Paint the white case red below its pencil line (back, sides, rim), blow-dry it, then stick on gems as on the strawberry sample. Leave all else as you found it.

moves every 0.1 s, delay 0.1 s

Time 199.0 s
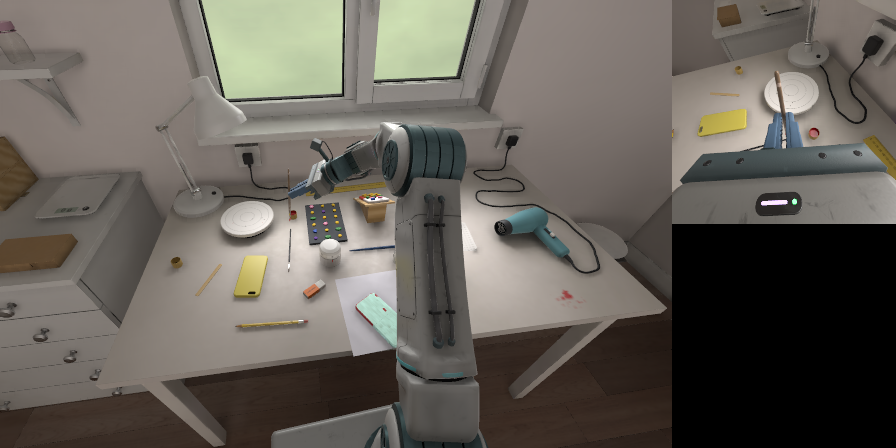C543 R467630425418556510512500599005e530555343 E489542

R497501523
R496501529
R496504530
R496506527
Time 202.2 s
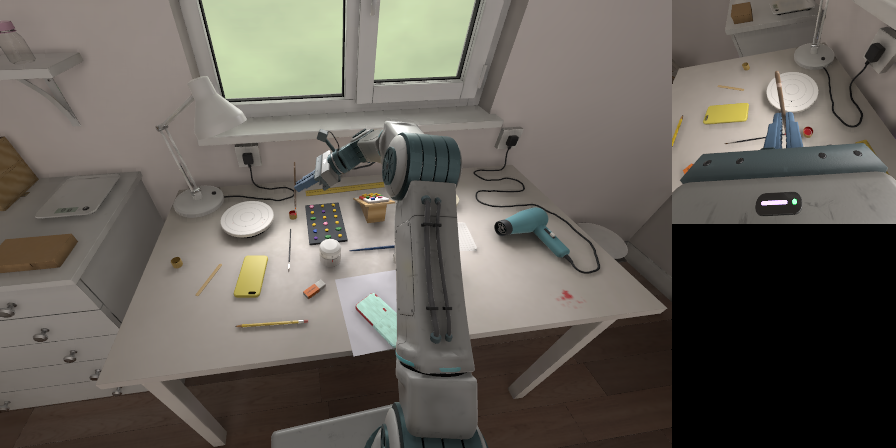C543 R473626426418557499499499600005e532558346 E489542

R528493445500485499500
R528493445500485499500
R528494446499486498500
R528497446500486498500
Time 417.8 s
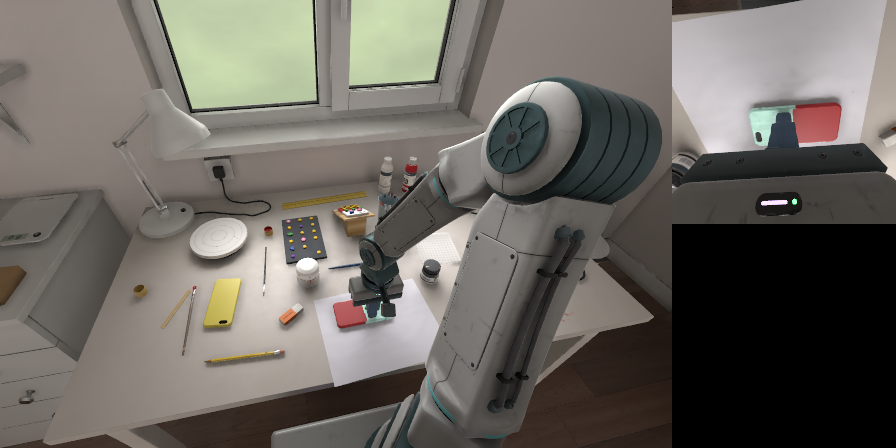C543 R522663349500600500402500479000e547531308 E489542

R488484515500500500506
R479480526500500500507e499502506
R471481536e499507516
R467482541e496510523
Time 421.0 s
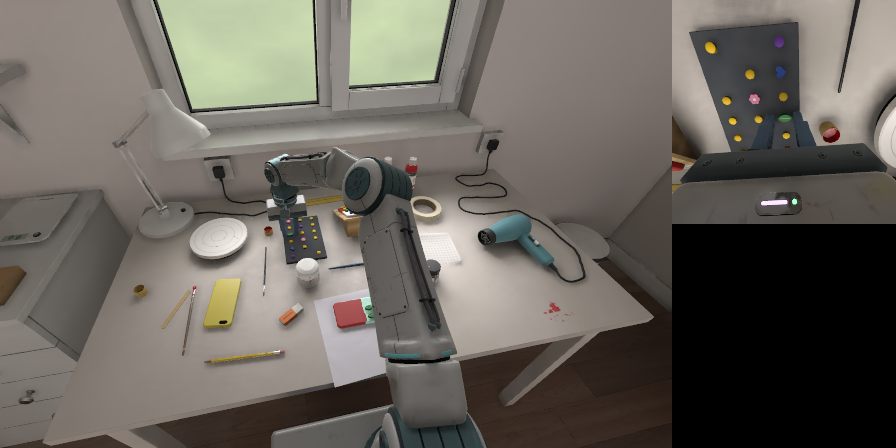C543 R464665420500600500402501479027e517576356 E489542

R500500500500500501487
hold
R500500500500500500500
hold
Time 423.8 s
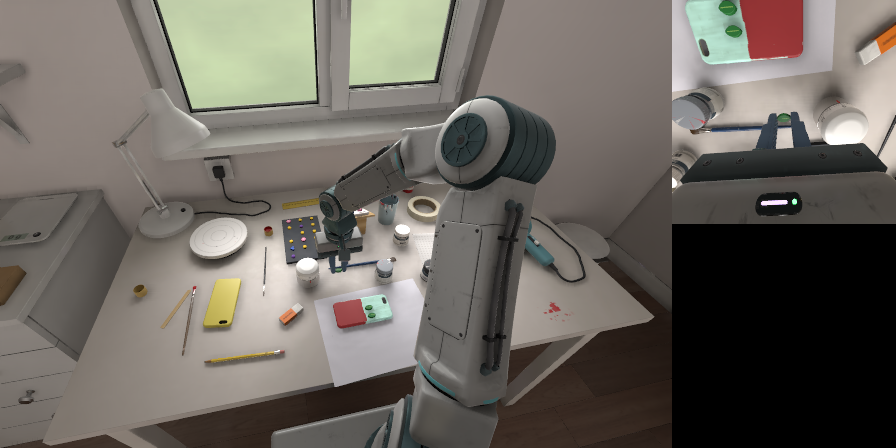C543 R503658377500600501402500479019e545540326 E489542

R532503465e513487474
R529505469
R519507479
R510507489
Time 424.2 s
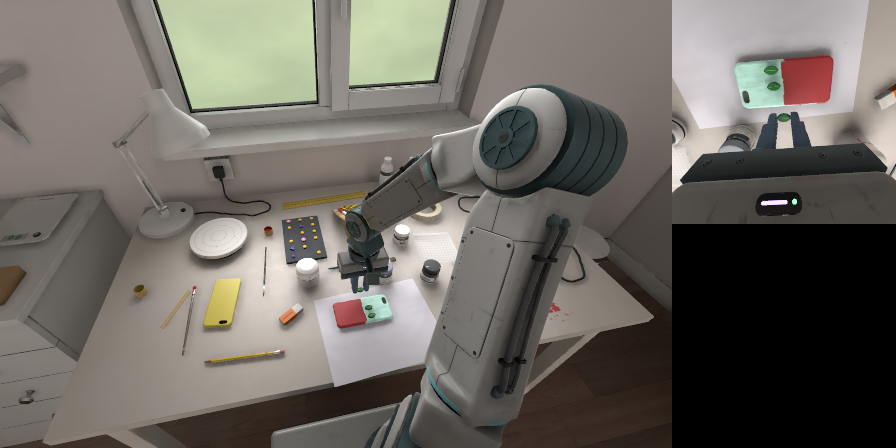C543 R517659362500600501402500479019e549534315 E489542

hold
R501501499
hold
hold
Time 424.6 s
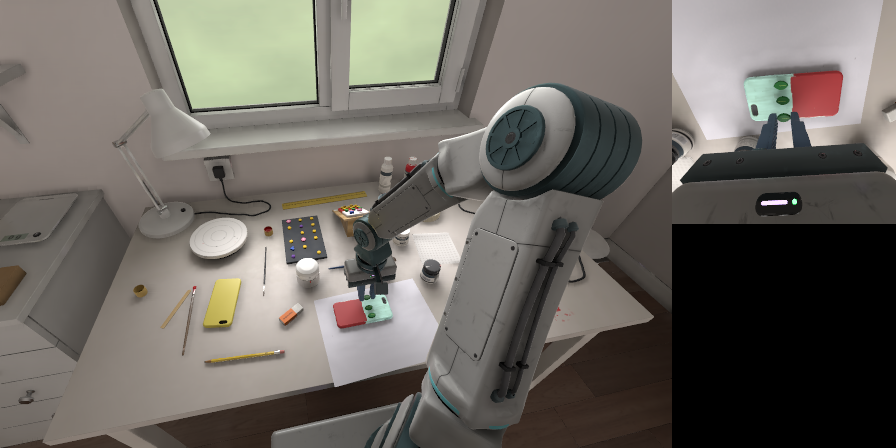C543 R519661359500600500402500479019e550534314 E489542

hold
R500502500
R500505500
R500508500
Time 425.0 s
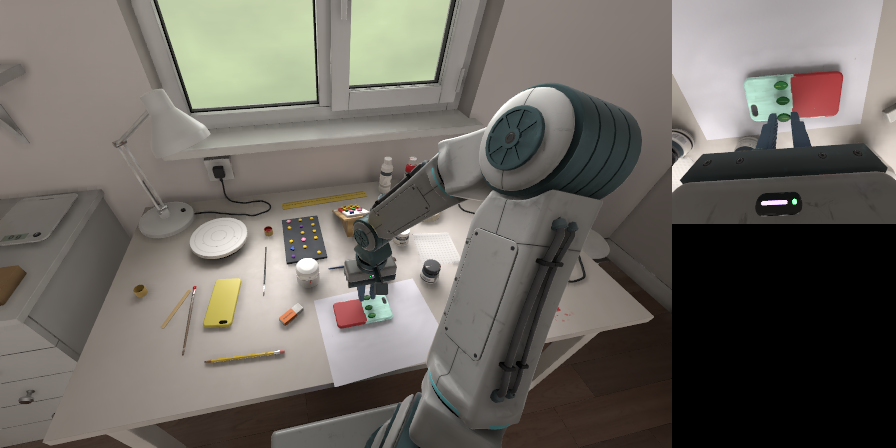C543 R519662359500600500402500479019e550534314 E489542

R500509500
R500508500
R500505500
hold
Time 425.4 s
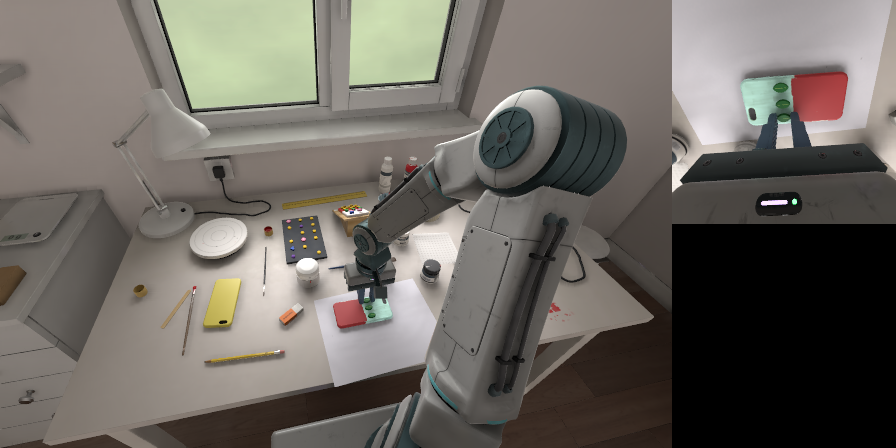C543 R519665359500600500402500479019e550535316 E489542

hold
hold
hold
hold
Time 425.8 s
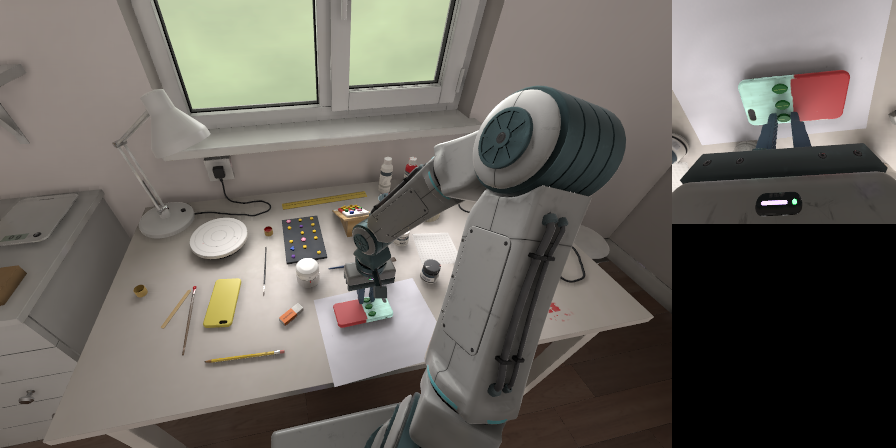C543 R519665360500600500402500479019e550535317 E489542

R500503500
R500502500
hold
R500500500500500500510
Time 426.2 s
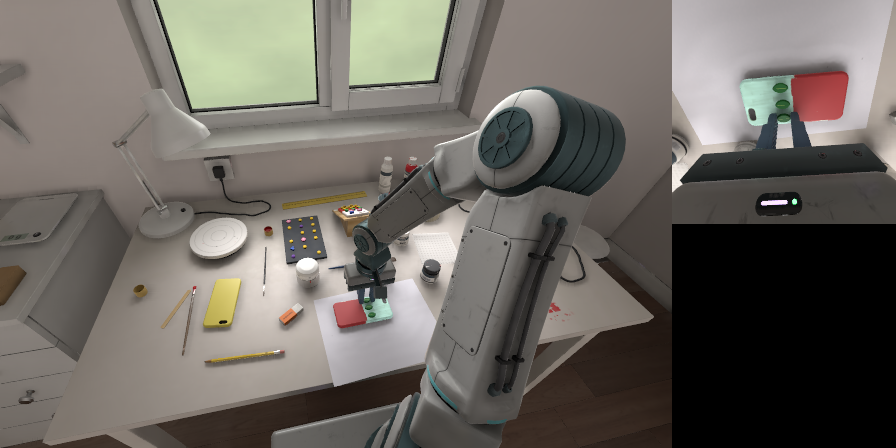C543 R519665359500600500402500479019e550535317 E489542

R500500500500500500504
hold
hold
hold
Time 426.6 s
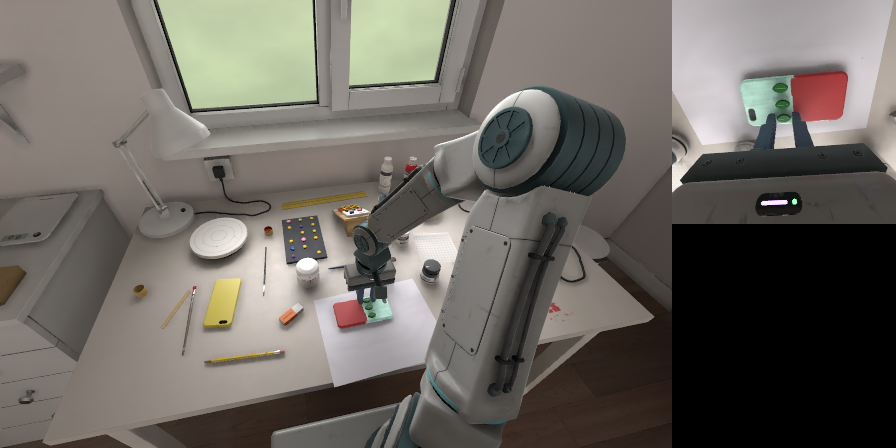C543 R519665359500600500402500479023e550535316 E489542

hold
hold
R500498500
R500495500
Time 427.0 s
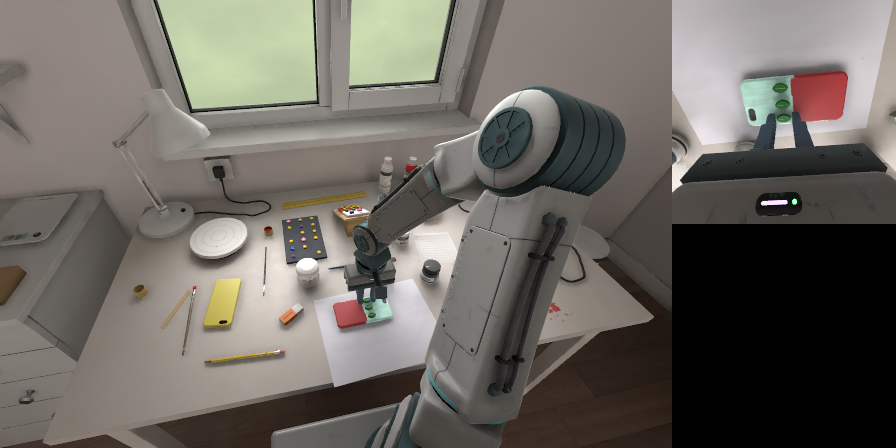C543 R519665359500600500402500479023e550535316 E489542

R500494500
R500495500
R500497500
hold
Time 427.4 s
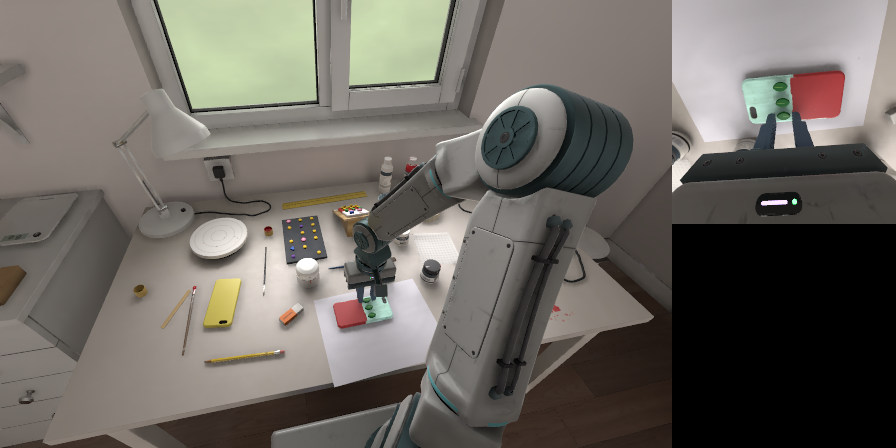C543 R519663359500600500402500479023e550534315 E489542

hold
R500500500500500500489
hold
R500500500500500500489
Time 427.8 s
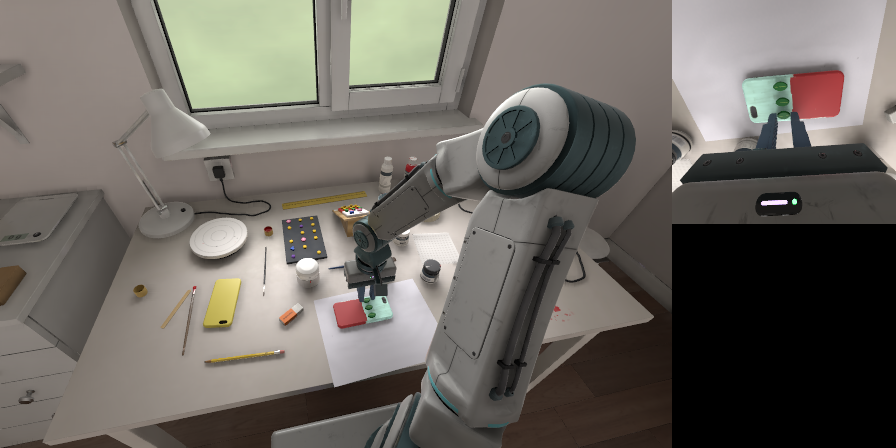C543 R519662359500600500402500479012e550534314 E489542

R500502500
R500504500
R500504500
R500503500
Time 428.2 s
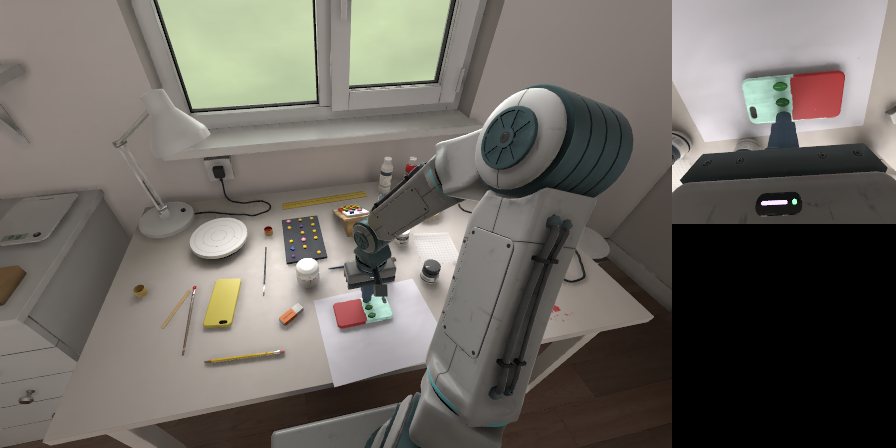C543 R519663359500600500402500479000e550534315 E489542

hold
R500503499
R500502502500500500510
R500501501500500500505
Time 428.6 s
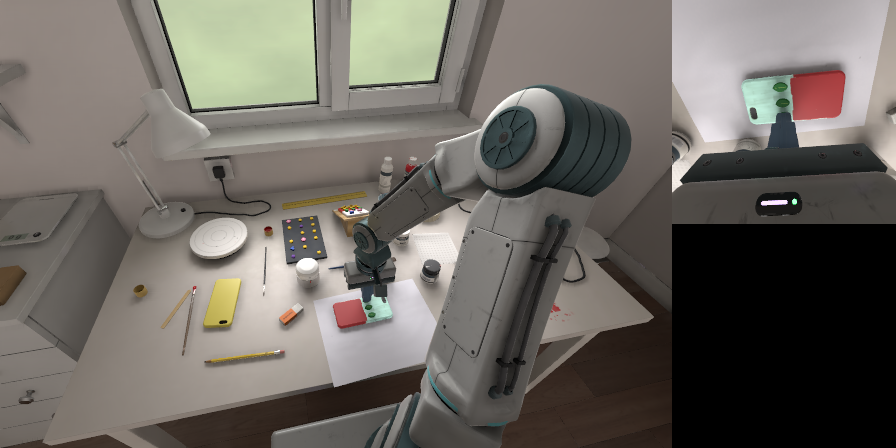C543 R519663360500600500402500479000e550535315 E489542

hold
hold
hold
hold
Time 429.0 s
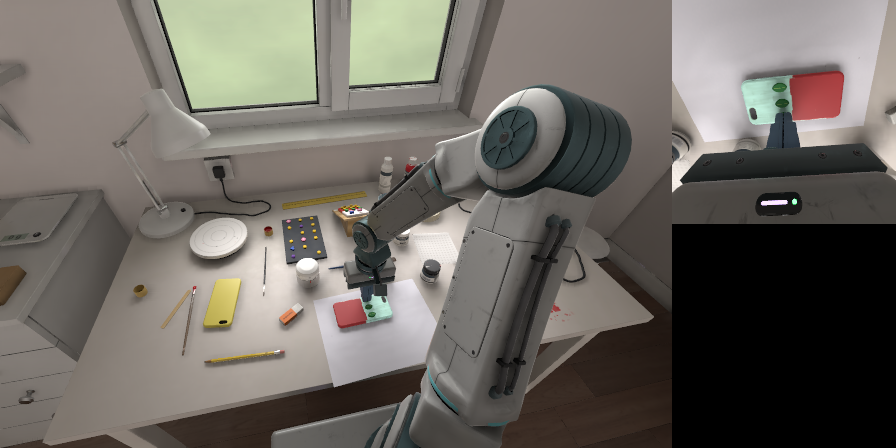C543 R519663360500600500402500479000e550535315 E489542

hold
hold
hold
hold
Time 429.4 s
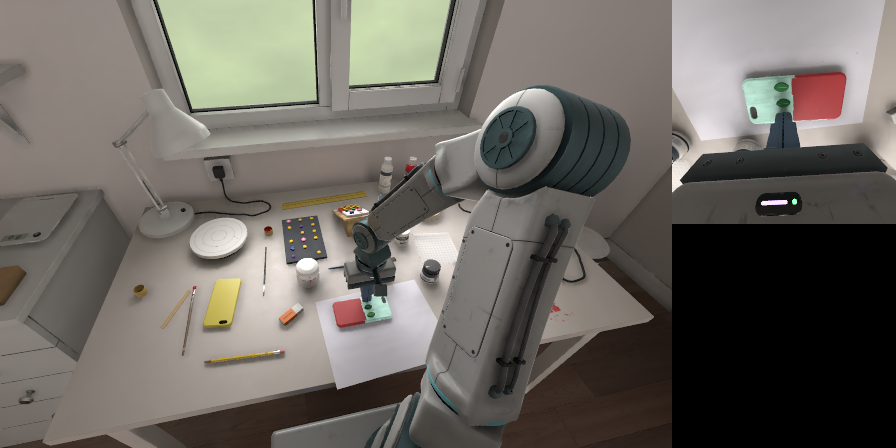C543 R519663360500600500402500479000e550535316 E489542

hold
hold
hold
R500497500
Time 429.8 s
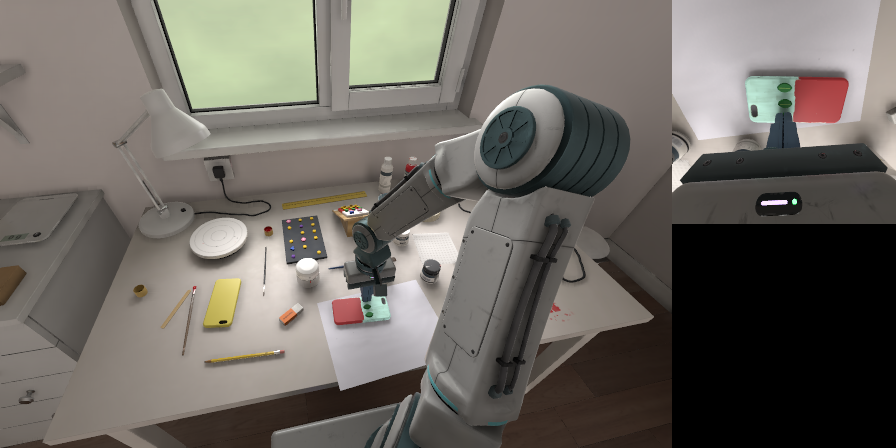C543 R519663360500600500402500479000e550535316 E489542

R500493500500502500510
R500489499500509500500
R499487498500516500522
R498488497500524500500
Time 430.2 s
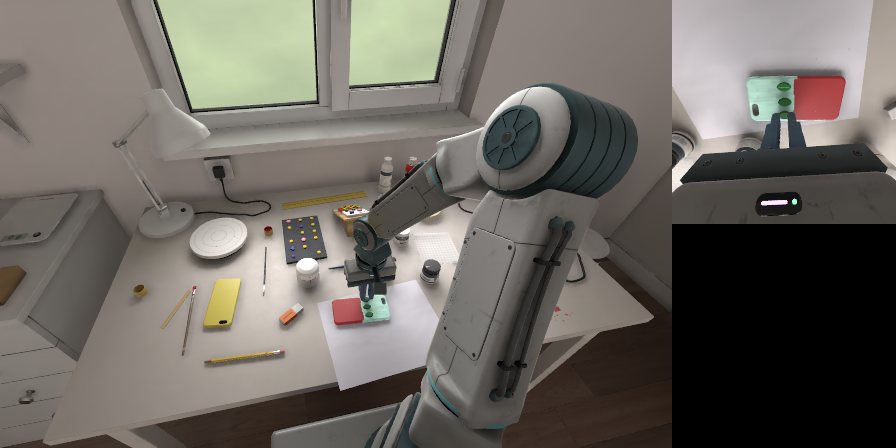C543 R519661359500600500401500484010e549533313 E489542

R498490497500530500514
R498491496500532500500
R497491496500532500515
R497492496500532500500
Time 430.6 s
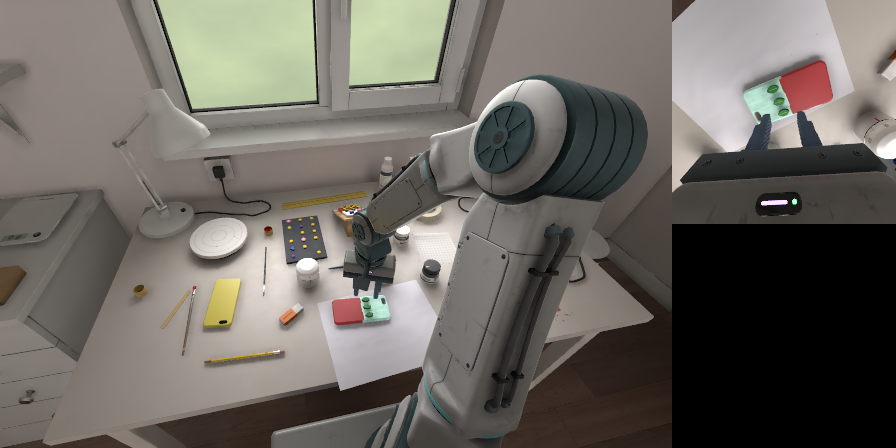C543 R518656358500600500403500523037e544530308 E489542

R498492496500533500514
R498491496500533500500
R498491496500532500514e493496489
R498491496500532500500e494496490
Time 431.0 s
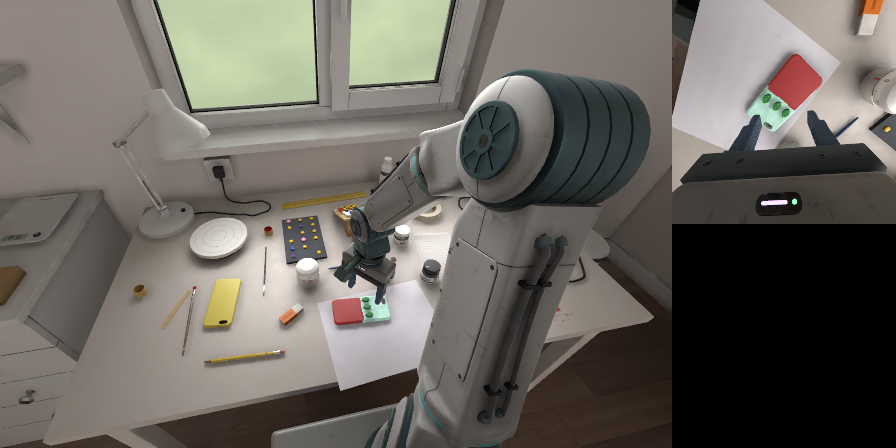C543 R517653357500600501424500565066e538527303 E489542

R499492496500532500514
R498491496500532500500
R497492496500531500506
R498493497500524500500
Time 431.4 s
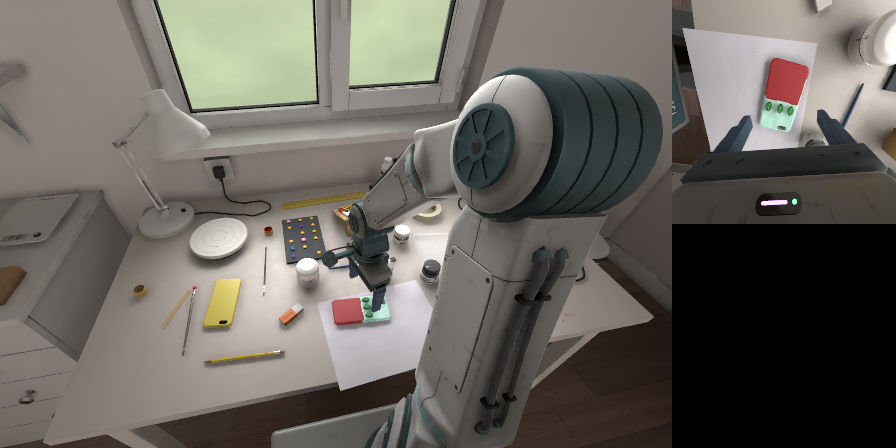C543 R517649355500600501462499592094e535525298 E489542

R499496498500516500500
R500498500500509500500
hold
hold
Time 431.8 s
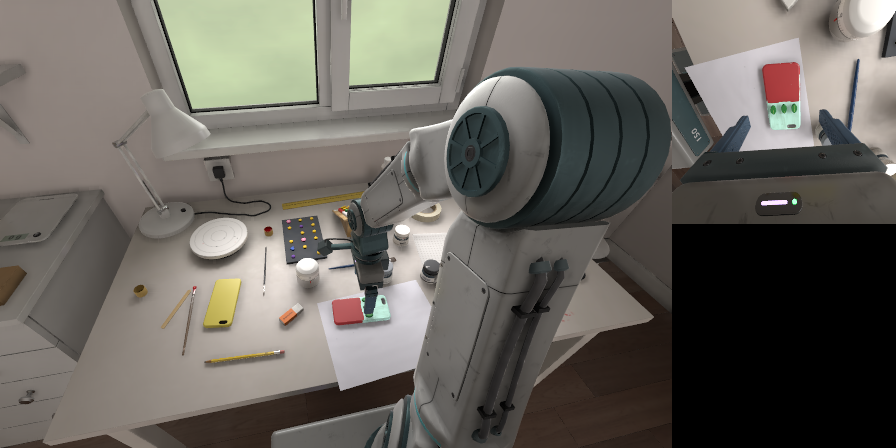C543 R516647354500600501488499599100e534525296 E489542

hold
hold
hold
hold
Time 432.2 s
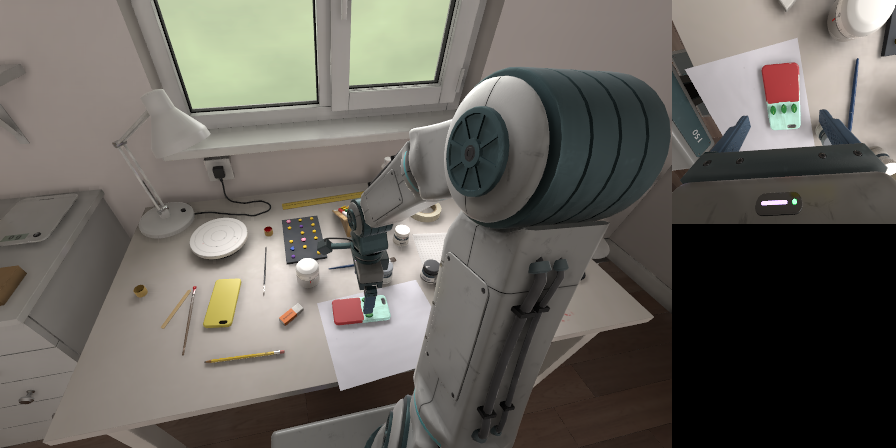C543 R516647354500600501488499599100e534525296 E489542

R506507500500500500496
R514517501500500500489
R523529502
R526536502
